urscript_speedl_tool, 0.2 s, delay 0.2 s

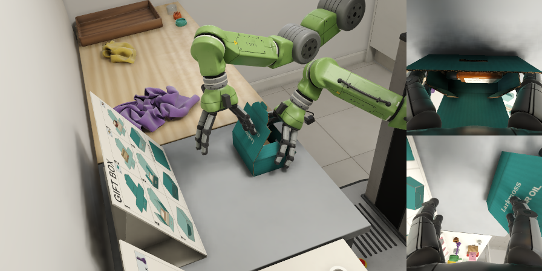R -16 650 778, 7 97 -23, 89 4 46, 126, tips 19 -74 147, 18 74 147, -18 74 147, -18 -74 147. L 100 739 834, -61 77 -20, 31 0 -95, 126, tips 19 88 138, 18 -87 138, -18 -88 138, -18 87 138. Base. Camera 769, -7 63 77, 99 12 0

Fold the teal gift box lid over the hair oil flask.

speedl(in_tool([-0.003, 0.028, 0.023, 0.00, 0.00, 0.00]), a=5) # right
rq_move(1) # right
set_thumb([0.000, 0.000, 0.000]) # right
set_index([0.000, 0.000, 0.000]) # right
set_middle([0.000, 0.000, 0.000]) # right
set_ring([0.000, 0.000, 0.000]) # right
speedl(in_tool([0.000, 0.000, 0.000, 0.00, 0.00, 0.00]), a=5) # left
rq_move(0) # left
set_thumb([-0.005, -0.004, -0.001]) # left
set_index([0.000, 0.000, 0.000]) # left
set_middle([0.000, 0.000, 0.000]) # left
set_ring([0.000, 0.000, 0.000]) # left
set_base([0.000, 0.000, 0.00])
